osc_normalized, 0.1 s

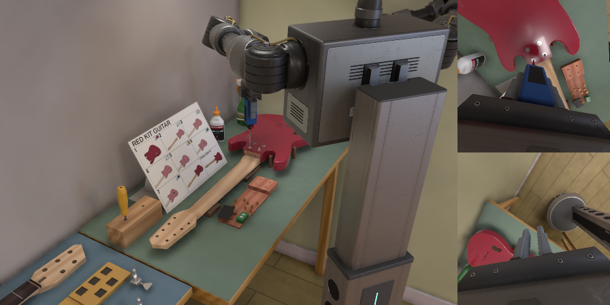R 389 -340 294, 0 0 -100, -100 1 0, 16. L 597 85 231, 0 0 -100, -100 1 0, 42. Base. Camera -876 678 951, 82 -28 -49, -33 -94 -1

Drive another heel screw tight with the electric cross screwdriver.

[0.000, 0.000, 0.000, 0.000, 0.000, 0.000, 0.73, 0.000, 0.000, 0.000, 0.002, 0.000, -0.006, 0.42, 0.000, 0.000, 0.000]
